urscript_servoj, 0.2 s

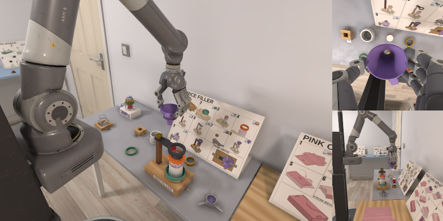R joints 0 15 -19 118 -8 56 54, 492 -132 264, 0 0 -100, -4 -100 0, 88, tips 0 -58 176, 30 46 178, 0 54 178, -30 46 178. Torso joints 808. Camera -120 -501 654, 73 47 -49, 56 -83 3
servoj([-0.0006, 0.2691, -0.3361, 2.0597, -0.1327, 0.9699, 0.9416])
rq_move(107)
set_thumb([0.000, -0.058, 0.176])
set_index([0.030, 0.046, 0.178])
set_middle([0.000, 0.054, 0.178])
set_ring([-0.030, 0.046, 0.178])
set_torso([0.808])

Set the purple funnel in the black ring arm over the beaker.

servoj([0.0493, 0.2105, -0.4078, 2.0882, -0.1655, 1.0066, 0.9801])
rq_move(131)
set_thumb([0.000, -0.043, 0.175])
set_index([0.030, 0.040, 0.177])
set_middle([0.000, 0.039, 0.177])
set_ring([-0.030, 0.040, 0.177])
